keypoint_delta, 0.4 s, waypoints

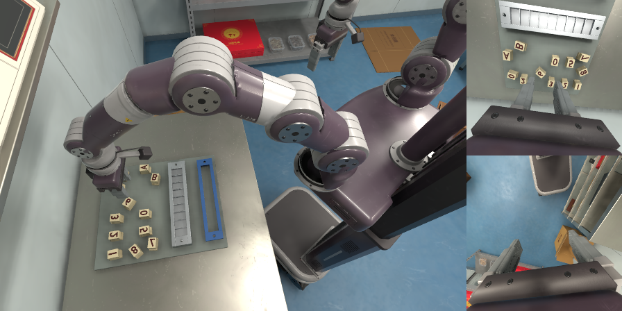R 301 577 708, 0 100 0, -76 0 -64, 94. L -280 638 278, -4 100 -1, 10 0 -100, 39. Base. Camera 806, 1 86 51, 100 -1 0

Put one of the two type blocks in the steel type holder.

R500500500 L486502482500499499492499498
